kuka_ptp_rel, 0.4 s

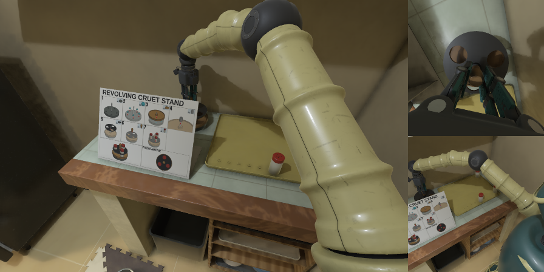R joints 120 -1 23 54 -20 -69 -12, 970 -45 145, 0 0 -100, 53 -85 0, 26. Torso joints 596. Base. Camera 134 -11 595, 77 -10 -64, -12 -99 0

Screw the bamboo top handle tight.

PTP_REL {A1 0.81, A2 -2.14, A3 -4.54, A4 0.05, A5 5.43, A6 0.82, A7 20.90}
GRIP(17.7)
